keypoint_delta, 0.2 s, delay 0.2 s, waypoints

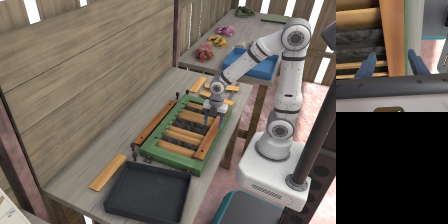R 240 832 1063, 0 100 0, 90 0 -43, 62. Base. Camera 1733, 1 58 81, 100 -2 0

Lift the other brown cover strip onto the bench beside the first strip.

R507505496500500500500500501
